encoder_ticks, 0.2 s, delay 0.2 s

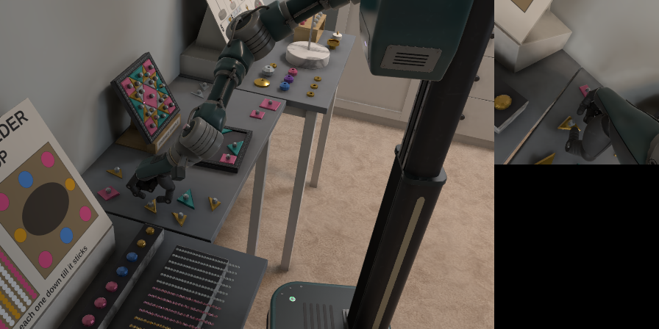R joints 55 4 -99 72 16 -72 100, 538 111 819, 5 0 -100, 99 -15 4, 14, tips 17 26 106, 18 67 107, 6 44 74, -10 40 66, -22 39 59. Torso joints 827. Base. Camera 333 1042 1640, -1 -80 -60, -100 -5 8
2673,2099,916,2873,2233,1232,3188,14,17,26,106,18,67,107,6,44,74,-10,40,66,-22,39,59,827,0,0,2048

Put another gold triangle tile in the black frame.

2660,2088,913,2842,2223,1252,3191,7,17,31,106,18,63,108,7,43,74,-10,41,65,-22,39,59,827,0,0,2048
